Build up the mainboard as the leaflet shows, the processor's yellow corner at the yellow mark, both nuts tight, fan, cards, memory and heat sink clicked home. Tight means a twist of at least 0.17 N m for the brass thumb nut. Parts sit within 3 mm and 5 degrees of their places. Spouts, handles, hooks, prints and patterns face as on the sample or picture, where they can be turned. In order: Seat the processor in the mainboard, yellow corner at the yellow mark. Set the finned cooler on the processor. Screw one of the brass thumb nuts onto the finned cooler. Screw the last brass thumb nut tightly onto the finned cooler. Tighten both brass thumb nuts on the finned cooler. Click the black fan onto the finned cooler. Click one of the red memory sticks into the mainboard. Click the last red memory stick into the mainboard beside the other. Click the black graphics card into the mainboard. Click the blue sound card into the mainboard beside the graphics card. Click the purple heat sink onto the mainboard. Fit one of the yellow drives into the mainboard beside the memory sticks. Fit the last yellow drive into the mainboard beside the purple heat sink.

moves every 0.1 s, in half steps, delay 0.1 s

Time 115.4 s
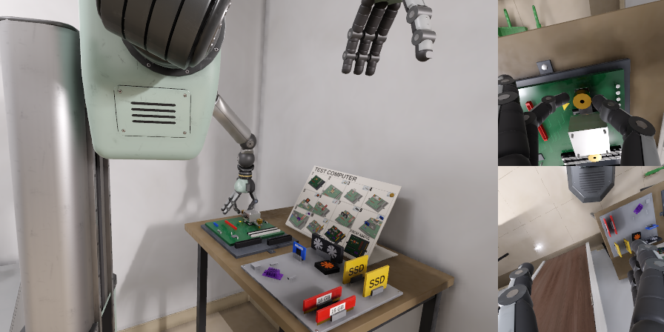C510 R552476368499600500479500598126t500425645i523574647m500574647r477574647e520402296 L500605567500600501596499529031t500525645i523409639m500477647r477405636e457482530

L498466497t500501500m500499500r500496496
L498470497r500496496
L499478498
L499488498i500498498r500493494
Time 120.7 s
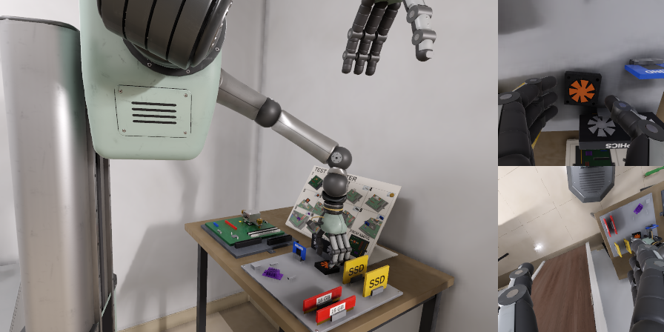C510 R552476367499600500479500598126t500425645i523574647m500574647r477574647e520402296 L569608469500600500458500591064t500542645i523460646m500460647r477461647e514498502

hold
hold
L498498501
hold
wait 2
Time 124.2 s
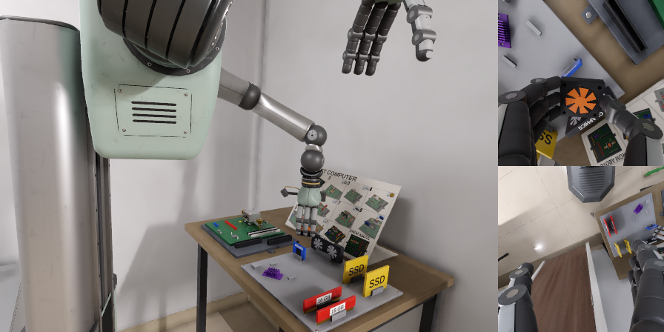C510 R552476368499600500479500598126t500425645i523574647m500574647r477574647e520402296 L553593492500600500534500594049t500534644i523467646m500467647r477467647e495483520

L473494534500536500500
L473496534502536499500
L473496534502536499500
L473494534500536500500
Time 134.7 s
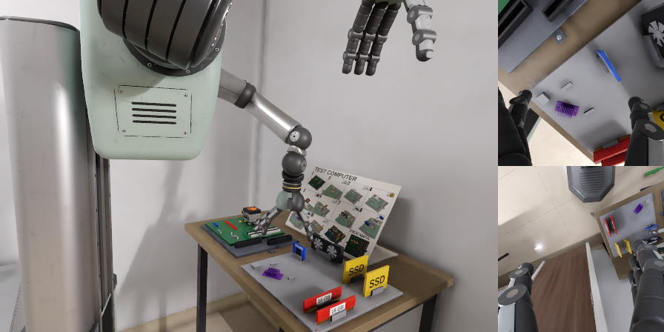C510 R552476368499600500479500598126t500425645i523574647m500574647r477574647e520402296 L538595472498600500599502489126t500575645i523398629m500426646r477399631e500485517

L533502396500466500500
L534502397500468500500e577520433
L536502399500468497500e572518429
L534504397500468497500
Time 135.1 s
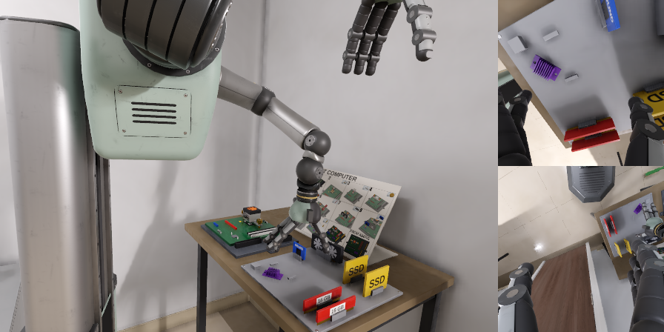C510 R552476367499600500479500598126t500425645i523574647m500574647r477574647e520402296 L546596450499600500599501514126t500575645i523398629m500426646r477399631e516490503

L531504397500468500500
L533504399500468500500
L533508399500468497500
L530516405500470497500
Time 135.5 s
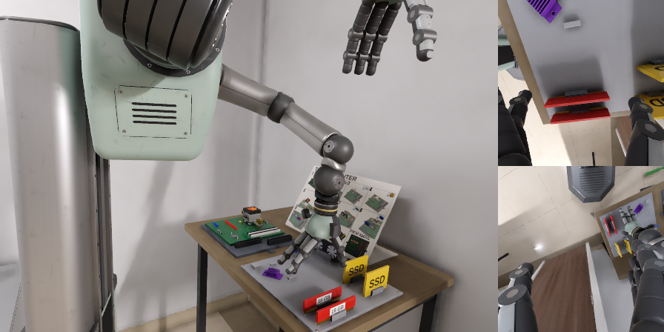C510 R552476367499600500479500598126t500425645i523574647m500574647r477574647e520402296 L554597427499600500593501538126t500575645i523398629m500426646r477399631e528496485

L527520418502472499500
L516522449500482500500
L506520475499492498500
L501514494
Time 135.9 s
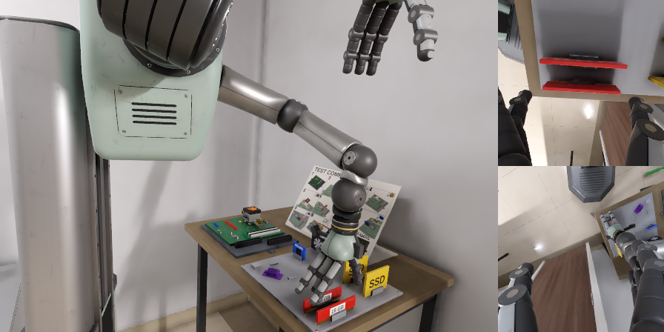C510 R552476367499600500479500598126t500425645i523574647m500574647r477574647e520402296 L560602412499600501585500553126t500575645i523398629m500426646r477399631e532501472

hold
hold
hold
hold
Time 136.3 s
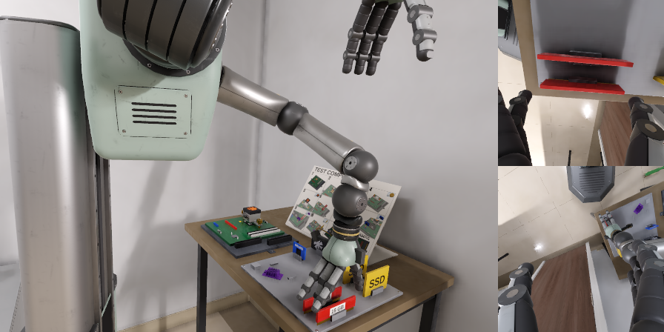C510 R552476367499600500479500598126t500425645i523574647m500574647r477574647e520402296 L560603412500600500584500554126t500575645i523398629m500426646r477399631e532502472

hold
L497498502
L498498504
hold
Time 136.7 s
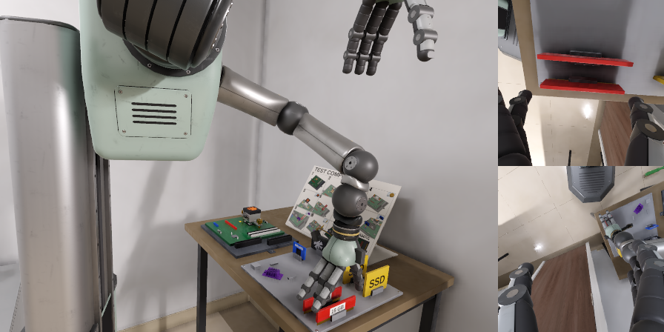C510 R552476367499600500479500598126t500425645i523574647m500574647r477574647e520402296 L560603412500600500584500553126t500575645i523398629m500426646r477399631e532501472

hold
hold
L497506502
L498512504
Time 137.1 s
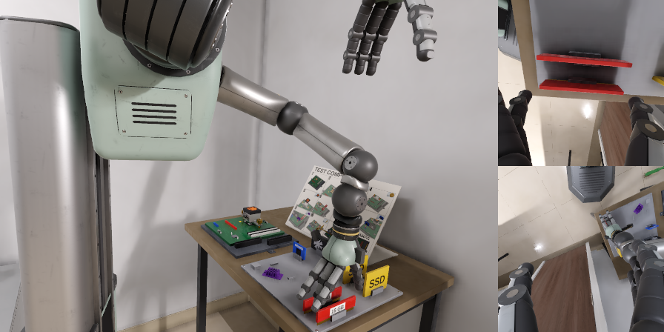C510 R552476367499600500479500598126t500425645i523574647m500574647r477574647e520402296 L560604413500600500585500553126t500575645i523398629m500426646r477399631e532502472

L496520505
L497524502
L496522501
L497514500t500498500m500502500r500498498
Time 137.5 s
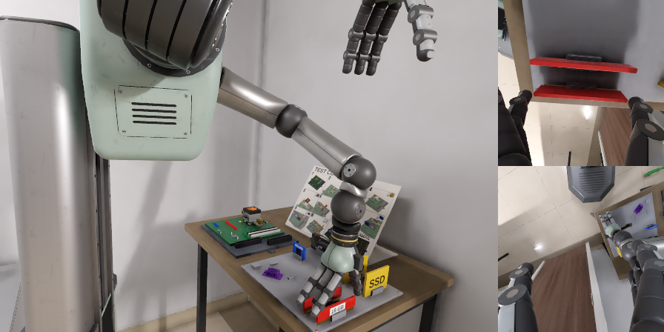C510 R552476367499600500479500598126t500425645i523574647m500574647r477574647e520402296 L560609413500600500584500553126t500575645i523398629m500426646r477399631e531504472

L497506500t500495500m500505500
L498502501500502500500t500499501m500502501
Lt500486505i500502501m500522506r500500499
L497498500t500472507i500504504m500544507r500502502
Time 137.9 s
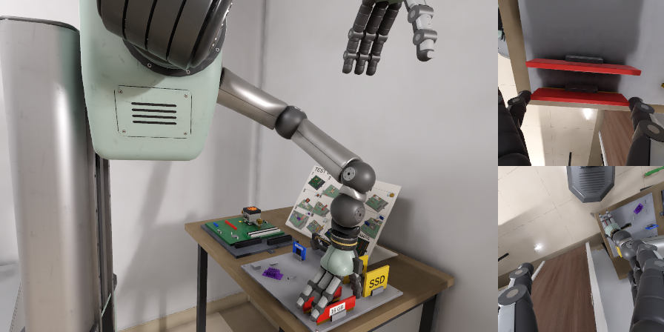C510 R552476367499600500479500598126t500425645i523574647m500574647r477574647e520402296 L560610413500600500585500553126t500574645i523398630m500427646r477400632e531505471

Lt500461507i500506505m500560503r500505504
Li500506505r500506505
Lt500461505i500506505m500559501r500506505
Li500506505r500506504
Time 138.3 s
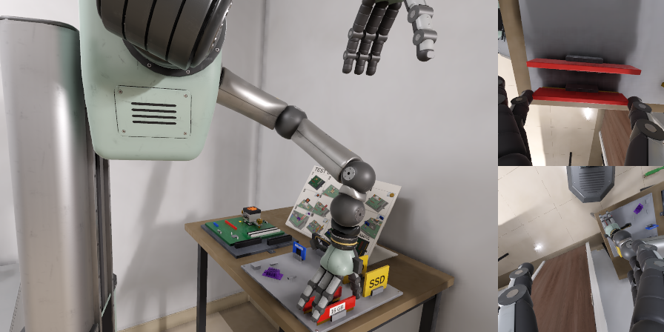C510 R552476367499600500479500598126t500425645i523574647m500574647r477574647e520402296 L560609413500600501585500553126t500573646i523405635m500429647r477406637e531505471

L498494501i500507505
L498482501e504486502
L498468501e506478505
L497454502t500462506i500503502r500497498
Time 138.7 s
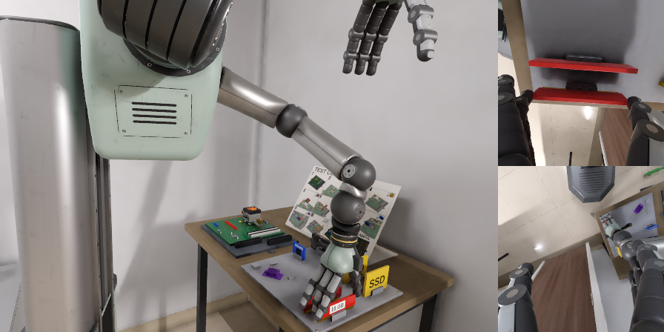C510 R552476367499600500479500598126t500425645i523574647m500574647r477574647e520402296 L560606413500600500585500553126t500573645i523411640m500429647r477415643e532502472

L490448520
L482442549
L475450575e482446572
L470466592e473446579
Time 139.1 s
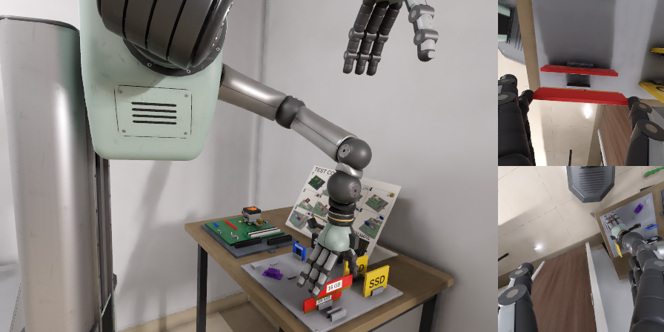C510 R552476367499600500479500598126t500425645i523574647m500574647r477574647e520402296 L557595422500600500585499553126t500573645i523413641m500429647r477415642e530494483

L468482599e458464583
L465492598
L466494600
L466498600
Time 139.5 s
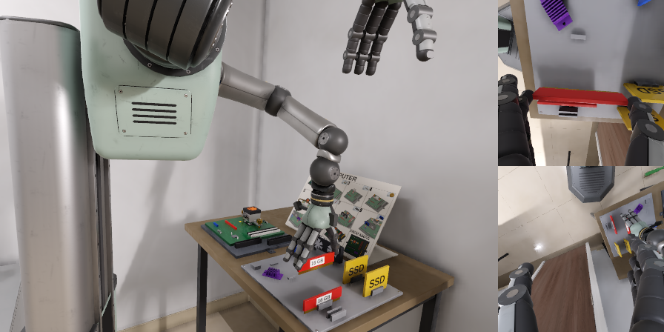C510 R552476367499600500479500598126t500425645i523574647m500574647r477574647e520402296 L549592444500600500585500553126t500573645i523413641m500429647r477415642e518488501

L466500597
L466500600
L466498597
L466498600
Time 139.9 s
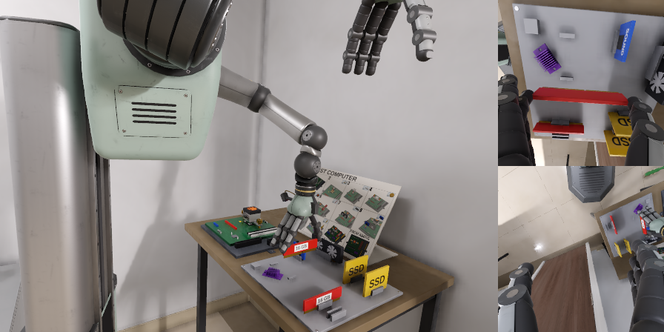C510 R552476367499600500479500598126t500425645i523574647m500574647r477574647e520402296 L542592466500600500585500553126t500573645i523413641m500429647r477415642e502485516

L468498596
L468500596502498499500
L466500600
L466498597
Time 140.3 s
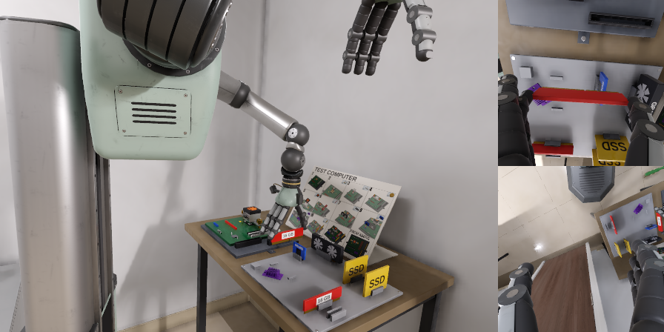C510 R552476368499600500479500598126t500425645i523574647m500574647r477574647e520402296 L535593488500600500585499553126t500573645i523413641m500429647r477414642e484483525

L466498597
L468500596
L468504596
L468508596
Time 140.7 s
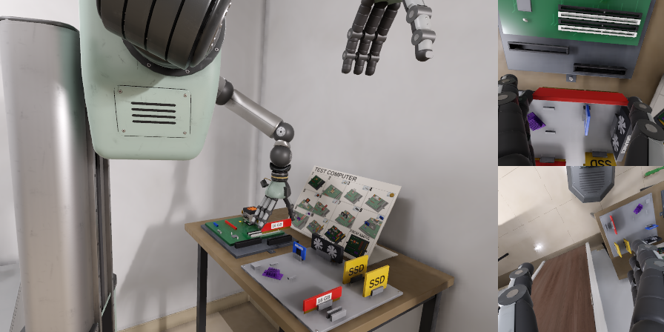C510 R552476368499600500479500598126t500425645i523574647m500574647r477574647e520402296 L528593510500600500585500553126t500573645i523413641m500429647r477414642e469481529

L471520586
L474534574
L482536549e504504499
L492532522
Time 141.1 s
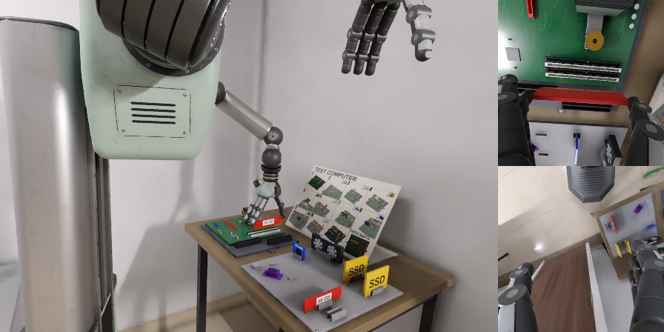C510 R552476368499600500479500598126t500425645i523574647m500574647r477574647e520402296 L522600526500600500584500554126t500573645i523413641m500429647r477414642e465481529

L498520504
L498508497
hold
hold
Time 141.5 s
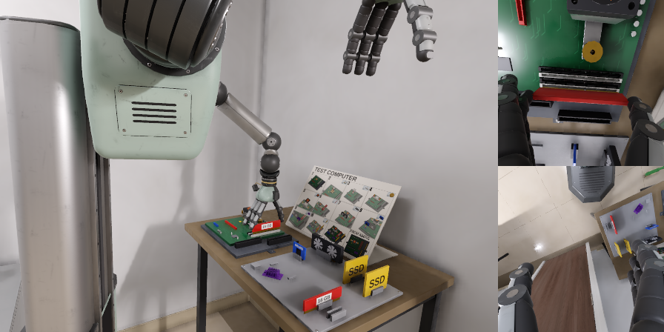C510 R552476368499600500479500598126t500425645i523574647m500574647r477574647e520402296 L523603527500600501585500553126t500573645i523413641m500429647r477414642e466482529

hold
hold
hold
L501496494
hold
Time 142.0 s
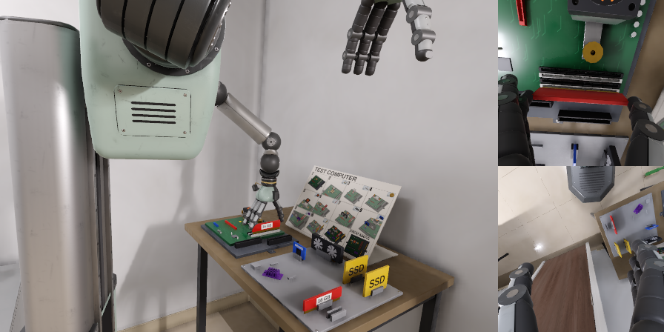C510 R552476368499600500479500598126t500425645i523574647m500574647r477574647e520402296 L522603527500600501584499554126t500573645i523413641m500429647r477414642e466482529

hold
hold
L498498497502498499500
L496498495
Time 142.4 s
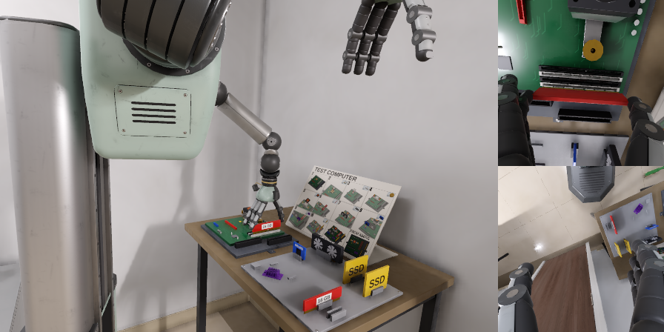C510 R552476368499600500479500598126t500425645i523574647m500574647r477574647e520402296 L523603526501600501584499554126t500573645i523413641m500429647r477414642e466482529

L496498495503498498500
L496496495505498496500
L496496495505496496500
L495498496
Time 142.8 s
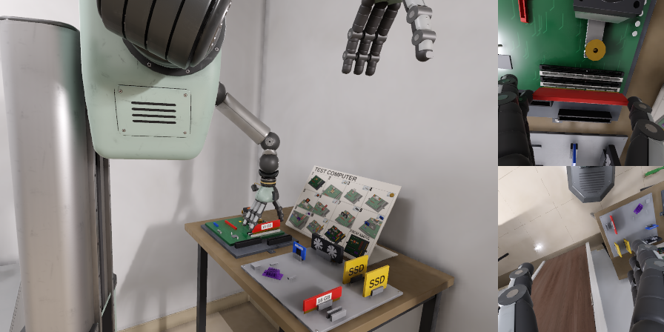C510 R552476368499600500479500598126t500425645i523574647m500574647r477574647e520402296 L522603526503600504583496556126t500573645i523413641m500429647r477414642e464482529

L496498495503498498500
L496498495506498498500
L496498495506496498500
hold
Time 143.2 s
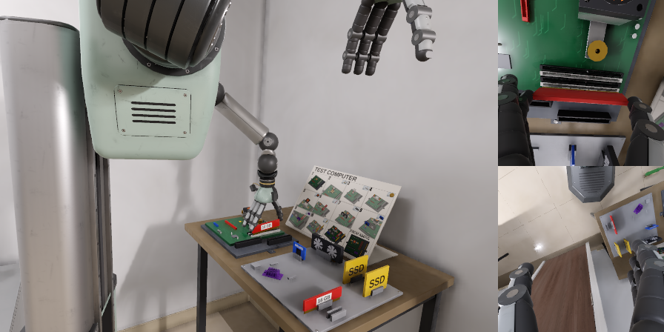C510 R552476368499600500479500598126t500425645i523574647m500574647r477574647e520402296 L522603525504600507582493557126t500573645i523413641m500429647r477414642e464482529

L498502497
L498506497
L499506498
L499506498
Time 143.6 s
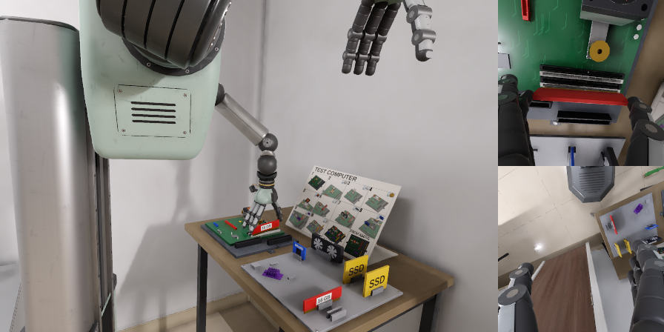C510 R552476368499600500479500598126t500425645i523574647m500574647r477574647e520402296 L522604525504600507581493558126t500573645i523413641m500429647r477414642e464482529

L496510498
L496514498502500499500
L494518499
L494516499
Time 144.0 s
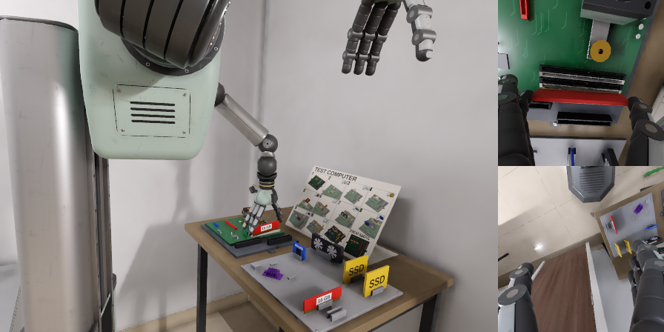C510 R552476367499600500479500598126t500425645i523574647m500574647r477574647e520402297 L522605525504600507581492558126t500574645i523413641m500429647r477414642e465483529

L494516499
L494516499m500558502
L494516499m500559501
hold
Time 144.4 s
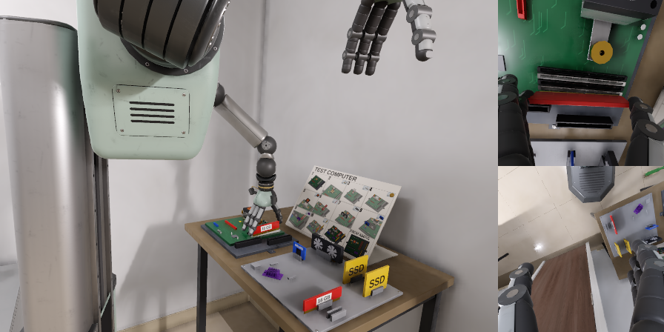C510 R551476367499600500479500598126t500425645i523574647m500574647r477574647e520402297 L521606526505600508581491558126t500574645i523413641m500429647r477414642e465483529

hold
hold
L494514499
L493518498
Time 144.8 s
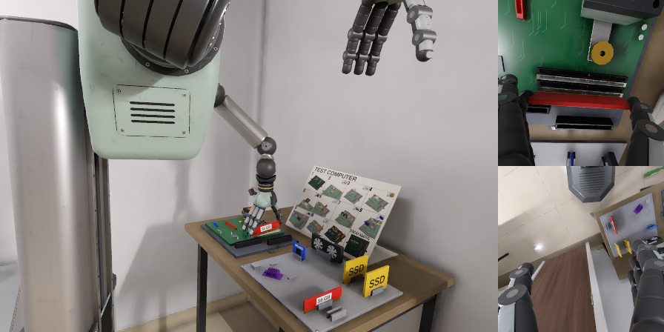C510 R552476367499600500479500598126t500425645i523574647m500574647r477574647e520402297 L521607526505600508581491558126t500573645i523413641m500428646r477414642e465483529

L493518498
L494520499
L497512500
Lt500475500m500549497
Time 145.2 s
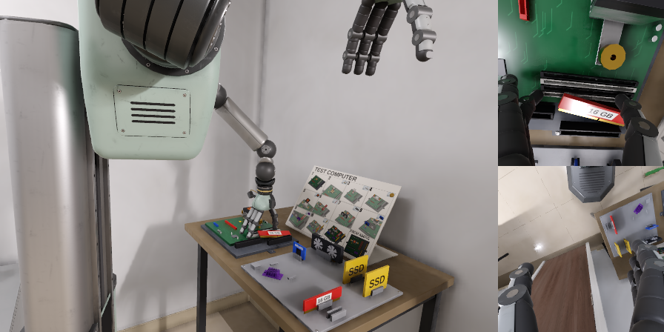C510 R551476367499600500479500598126t500425645i523574647m500574647r477574647e520402297 L519609525502600506582495558078t500545651i523413641m500449651r477414642e466484529

Lt500487497m500541494
Lt500494498m500535496
Lt500505499m500524498
Lt500515499m500511500r500498499
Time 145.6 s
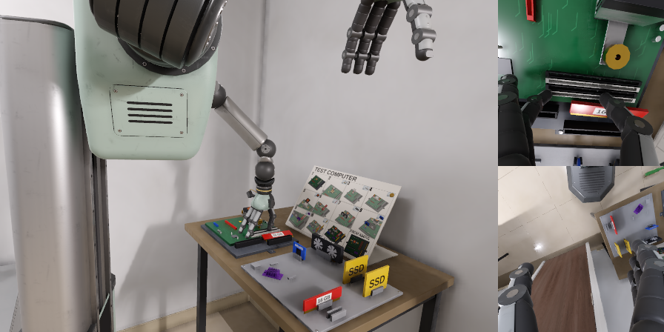C510 R551476367499600500479500598126t500425645i523574647m500574647r477574647e520402297 L519609524501600506582496557068t500536650i523413641m500451651r477414642e466485529

L515504509t500528495i500488491m500486495r500487490
L512500506t500526495m500483495r500488491
L506498501t500522496m500482495
Li500492493m500485496r500492493
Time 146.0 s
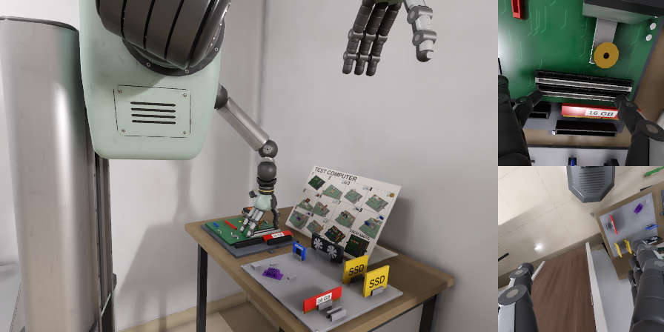C510 R552476368499600500479500598126t500425645i523574647m500574647r477574647e520402297 L522610526503600507582493557110t500563646i523403634m500434646r477403634e467485529

L496496495m500490497
Lm500500501
Lt500501499m500506502
hold
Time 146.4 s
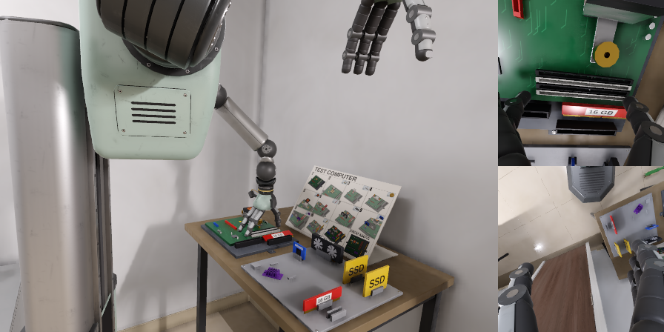C510 R551476367499600500479500598126t500425645i523574647m500574647r477574647e520402296 L521609525504600508581492557123t500568645i523398629m500428645r477398629e466484529

L499498498t500502500m500504502
L499490498t500506500m500498501
L500480497t500507500m500494501
L518476497500502500500m500495500
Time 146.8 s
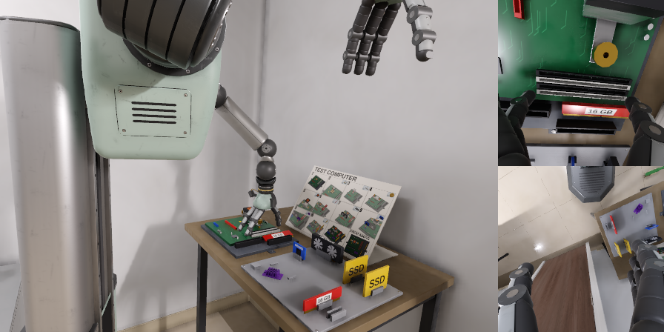C510 R552476368499600500479500598126t500425645i523574647m500574647r477574647e520402296 L521608525504600508581492557126t500573645i523398629m500428647r477397629e465484529

R496498495 L538476496500504500500
L549488498492506503500
L550502499486506508500
L537510499488504507500
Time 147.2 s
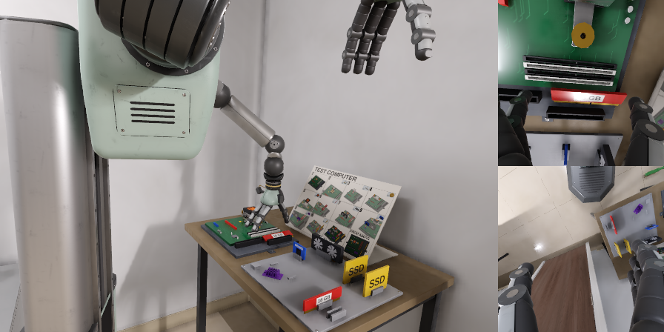C510 R552475367499600500479500598126t500425645i523574647m500574647r477574647e520402296 L531605525502600502584498555126t500576645i523398629m500426647r477397629e473485527

L518516497492502503500
L503512498
hold
hold
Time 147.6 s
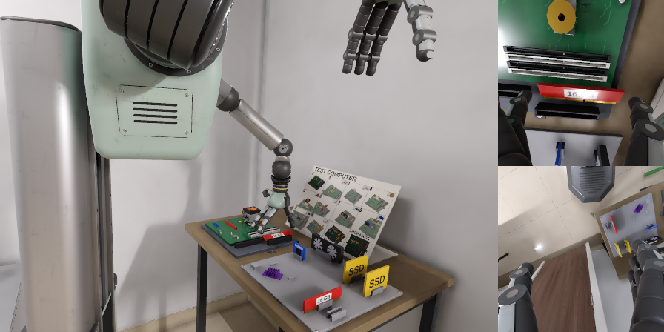C510 R552476368499600500479500598126t500425645i523574647m500574647r477574647e520402296 L533608525500600498584501554126t500576645i523398629m500426647r477397629e477486526

hold
L499504498
L499512498
L499518498
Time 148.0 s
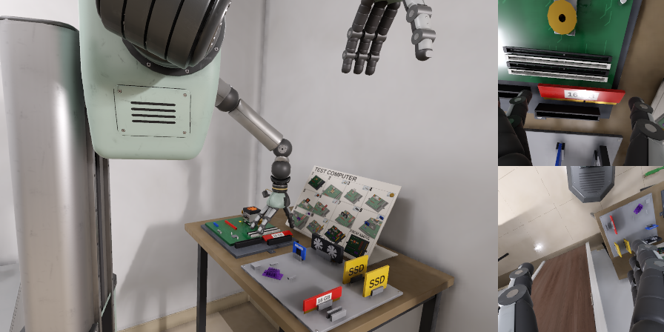C510 R552476368499600500479500598126t500425645i523574647m500574647r477574647e520402296 L533610525500600498584501554126t500576645i523398629m500426647r477397629e478487526

L499520498
L499518498
L498512497t500498500m500502500
L498506497502502499500t500495500m500505500
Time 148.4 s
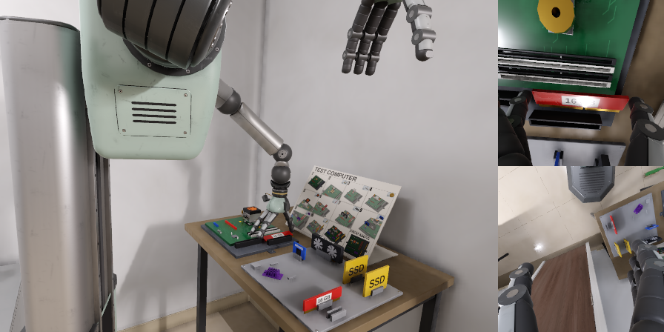C510 R552476368499600500479500598126t500425645i523574647m500574647r477574647e520402296 L533614525500600498584501554126t500575645i523398629m500426647r477397629e480489525

L499500498t500495500m500505500
Lt500498500m500501500
Lt500498501i500502502m500504502r500503502
Li500504503r500504504
Lt500497501i500505504m500507502r500504504
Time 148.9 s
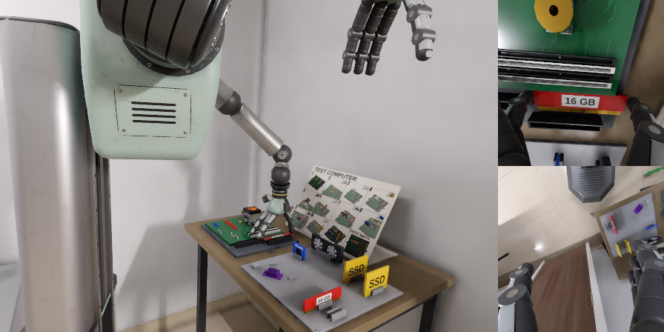C510 R552476368499600500479500598126t500425645i523574647m500574647r477574647e520402296 L533614525500600499585500553126t500573645i523398630m500428646r477399630e479489525

Li500505504r500504504
Lt500497501m500505501r500503502
Li500503503r500501501
hold
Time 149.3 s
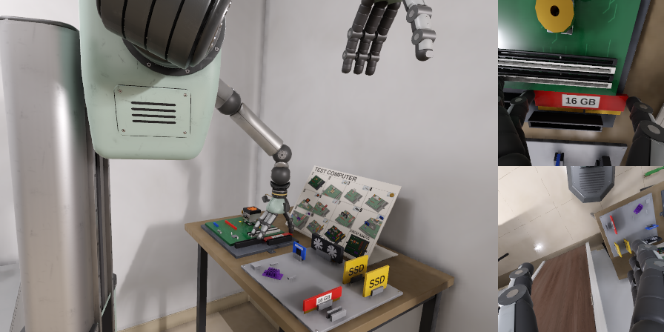C510 R552476368499600500479500598126t500425645i523574647m500574647r477574647e520402296 L533614525500600499585501553125t500572645i523403634m500430647r477402634e480489525

Li500502501m500503501r500499499
Lt500499500i500501500m500501500
Lt500501500m500499500
Li500499499
